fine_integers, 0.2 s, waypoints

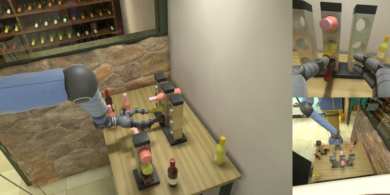R 917 65 158, 98 0 -19, 0 -100 0, 61, tips 0 -43 177, 15 40 178, -15 40 178. Base. Camera 688 -831 1010, 20 77 -61, 95 -31 -8
91723,6496,15774,24227,-67,19985,6051,0,-4273,17652,1517,4018,17813,-1517,4038,17766,0,0,0

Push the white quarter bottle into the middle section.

90458,6674,15831,24294,-355,20037,7451,0,-5073,17652,1517,4718,17813,-1517,4638,17766,1,3,3
